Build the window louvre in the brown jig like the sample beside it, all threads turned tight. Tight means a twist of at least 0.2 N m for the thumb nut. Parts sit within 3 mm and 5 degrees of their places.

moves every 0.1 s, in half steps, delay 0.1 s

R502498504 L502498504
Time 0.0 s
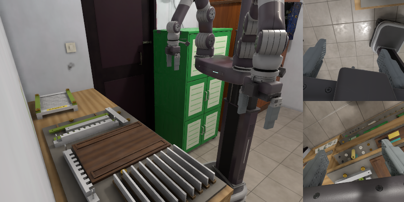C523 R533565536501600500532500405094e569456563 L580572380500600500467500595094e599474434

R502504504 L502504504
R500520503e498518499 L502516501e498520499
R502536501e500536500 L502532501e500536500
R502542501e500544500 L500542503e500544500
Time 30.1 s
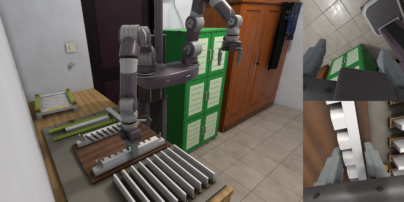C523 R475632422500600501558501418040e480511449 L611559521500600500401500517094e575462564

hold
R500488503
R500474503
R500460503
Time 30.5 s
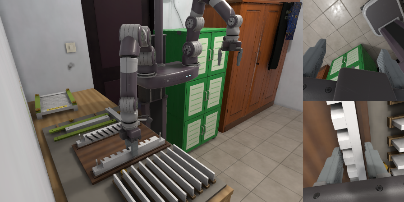C523 R475630422500600501558501418040e480509450 L611559521500600500401500517094e575462564

R500450503
R499458502500480500500
R500476503500442500500
R502488501500416500500
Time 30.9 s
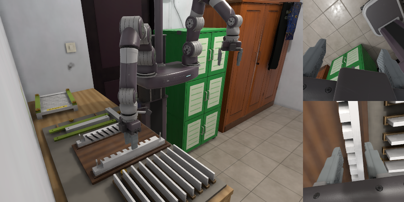C523 R475622422500600501568501426040e480503453 L611559521500600500401500517094e575462564

R500492500501406498500
R499492502501404498484
R500492503500402500500
R500490503500402500500
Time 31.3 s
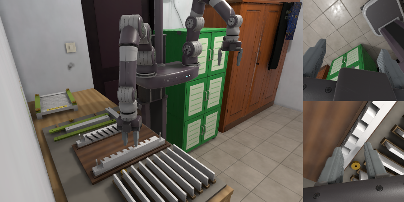C523 R475620422500600501600500499024e480502454 L611559521500600500401500517094e575462564

R500490503500402500500
R500492503499402502500
R500492503500402500500
R502490501500404500500
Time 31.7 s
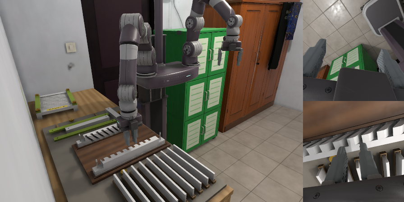C523 R475619422500600501574499567024e480501455 L611559521500600500401500517094e575462564

R502490501500404500500
R500492503500414500500
R500494503500434500500
R500496503500458500500
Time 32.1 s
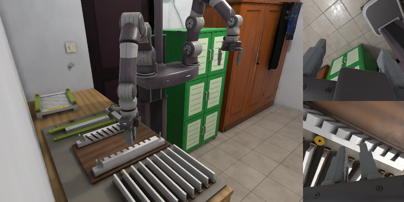C523 R475617422500600501519499598024e481500455 L611559521500600500401500517094e575462564

R500496503500482500500
hold
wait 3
R500498506
hold
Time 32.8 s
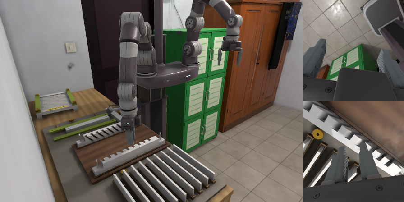C523 R475617422500600501512499599024e481500455 L611559521500600500401500517094e575462564

hold
hold
R501498498499496502500
R509500487493480505500
R526504464485450508500
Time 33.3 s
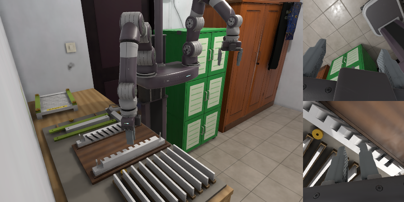C523 R475617421499600500508500600024e482500455 L611559521500600500401500517094e575462564

R550506440474418515500e541516501 Le498500499
R580506421465390519500e557524510 Le501500498
R617500414459370523500e566530518 Le503500500
R653494424454356526500e570534526 Le501500498
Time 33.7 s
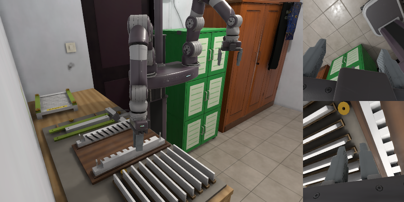C523 R486619409495598481453514587024e490503455 L611559521500600500401500517094e575462564

R679488446451352526500e566534536 Le498500499
R687484480451360523500e558534543 Le502500501
R673482508453378517500e545530542 Le498500499
R643484524461404511500
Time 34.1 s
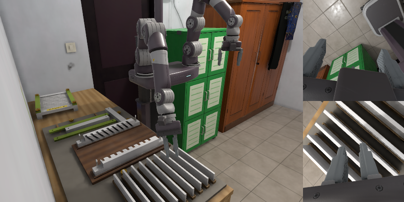C523 R522618397515586452401513493024e504511463 L612559521500600500401500517094e575462564

R598488527472434508500
R549494516485466502500
R516496506496488499500
hold
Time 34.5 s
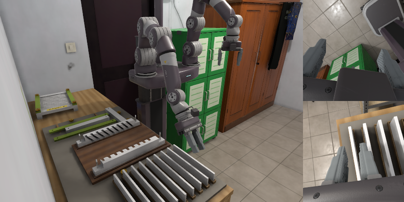C523 R544616401535578447417499444024e509515469 L612559521500600500401500517094e575462564

hold
hold
hold
R500524503
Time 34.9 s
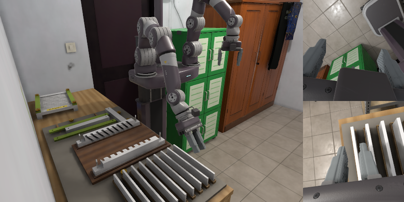C523 R545616401536577448418500443024e510514468 L611559521500600500401500517094e575462564

R500550503
R500562503
R499564502
R499550502498498499500
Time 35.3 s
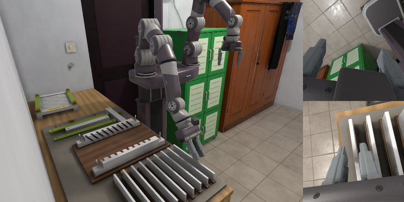C523 R545629401536578448418500443024e511526466 L612559521500600500401500517094e575462564

R499532504
R499514504
hold
hold
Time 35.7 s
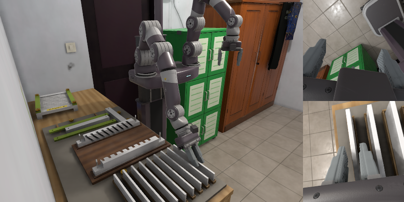C523 R545633401537577448419500442024e511530465 L611559521500600500401500517094e575462564

hold
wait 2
R497498500
R498498499
hold
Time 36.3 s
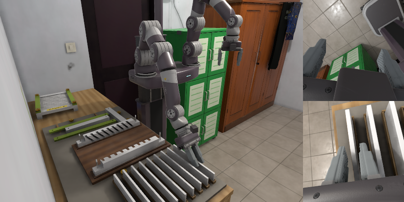C523 R545633401537577448419500442024e510530465 L611559521500600500401500517094e575462564

hold
hold
R500498503500500500476
hold
hold
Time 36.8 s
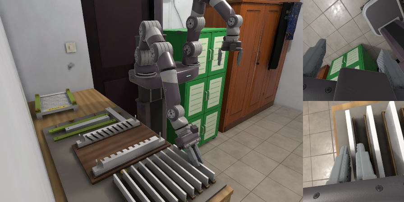C523 R545633401537577448419500442007e511530465 L611559521500600500401500517094e575462564

R499498502
R497486503
R497464503
R499446502
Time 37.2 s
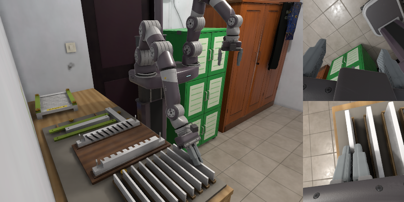C523 R545630401537577448418500442007e510527466 L612559521500600500401500517094e575462564

R500436503
R484436512503500497500
R455444530506500490500
R434448543512500484500
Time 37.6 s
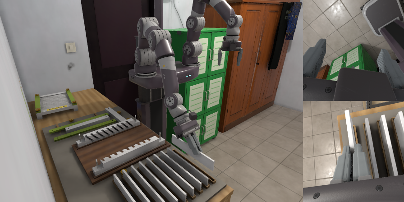C523 R542618403538577449418502442007e509517468 L612560521500600500401500517094e575462564

R426450552514500481500
R422454557516500482500
R419460557516500482500
R418472558516500479500
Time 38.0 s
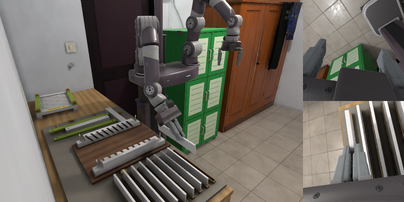C523 R523607415550575457420521444007e493501470 L611559521500600500401500517094e575462564

R416482560516500479500
R415492561516500479500
R413500560516500479500
R413508560517500478500
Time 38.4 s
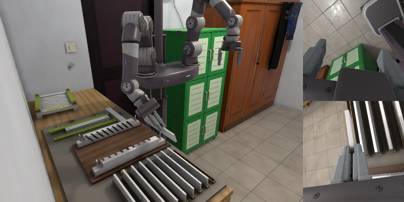C523 R505604428562570465425540447007e476499471 L611559521500600500401500517094e575462564

R413516560517500478500
R416522560516500479500
R418526558514498481500
R427526553513498485500
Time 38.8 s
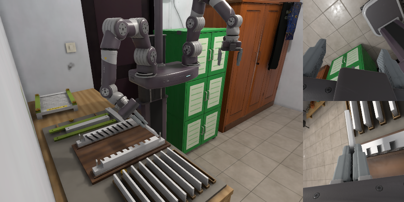C523 R489608439572563471432555452007e460504471 L611559521500600500401500517094e575462564

R443520541510500488500
R465514528508500491500
R485506514
hold
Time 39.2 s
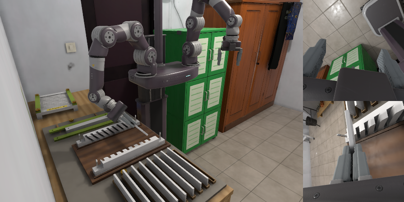C523 R478612446577558476438564456007e446512474 L611559521500600500401500517094e575462564

hold
hold
hold
R503516503
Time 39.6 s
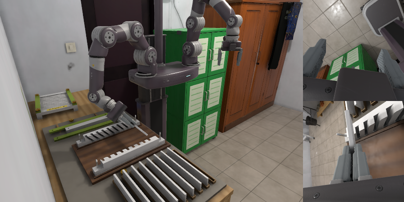C523 R478612446577559476437564456007e447512474 L611559521500600500401500517094e575462564

R507534504
R509532505
R508522507
R509514508
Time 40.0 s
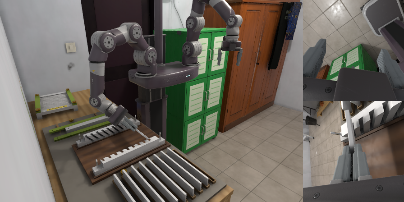C523 R479619447577558476438564456007e445518473 L611559521500600500401500517094e575462564

R509508508
R506504505
hold
hold
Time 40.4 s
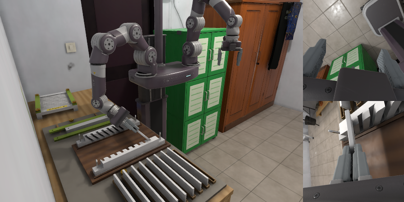C523 R480620448577559476437564456007e446519473 L611559521500600500401500517094e575462564

hold
R506506505
R512516510
R516522512
R516522512
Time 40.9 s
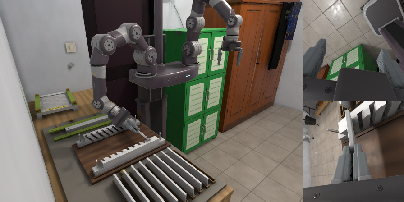C523 R482622449577559476437564456007e446521472 L611559521500600500401500517094e575462564

R515522513
R515522513
R514518512
R511514509
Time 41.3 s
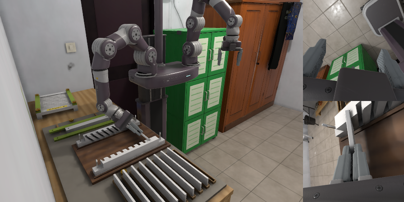C523 R486628452577559476437564456007e446526472 L611559521500600500401500517094e575462564

hold
R502500501
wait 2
R502500501500500500510
R502500501500500500506
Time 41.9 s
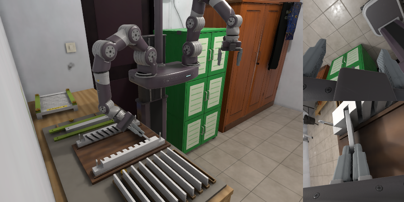C523 R486629452577559476437564456007e446527472 L611559521500600500401500517094e575462564

hold
hold
R497490497
R487476491
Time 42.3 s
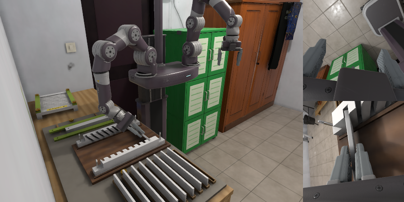C523 R486629452577559476437564456013e446527472 L611559521500600500401500517094e575462564

R478464486
R473456482
R492458472497500503500
R528464458492500512500
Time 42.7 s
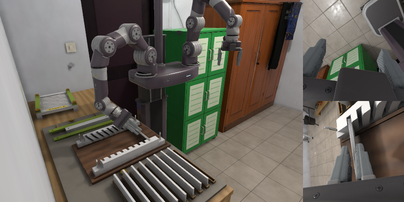C523 R482623449577559476437564456013e446521472 L611559521500600500401500517094e575462564

R557466446488500516500
R567466441487500518500
R568470440486500519511
R569476438484500518500
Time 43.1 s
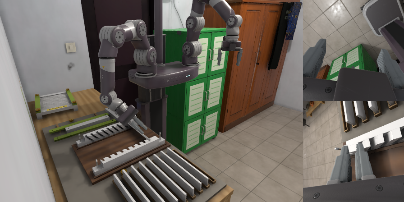C523 R493615436569567471429551451013e464508468 L611559521500600500401500517094e575462564

R571482437484500518500
R571490437484500521500
R571496437484500521500
R571500437483500520500
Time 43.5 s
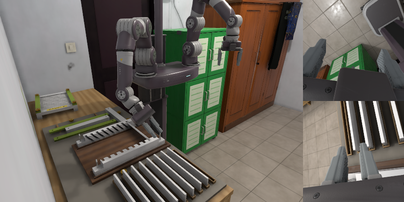C523 R509612422558573463423534446024e482505465 L611559521500600500401500517094e575462564

R572504435483502520500
R572506435484502521500
R571508437484500521500
R568510437484500521500
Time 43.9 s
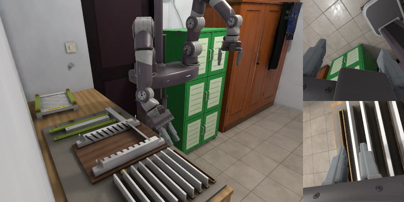C523 R522613409548576456419518444024e493507464 L611559521500600500401500517094e575462564

R560510446487500518500
R545508460488500514500
R527504475492500509500
R511500491
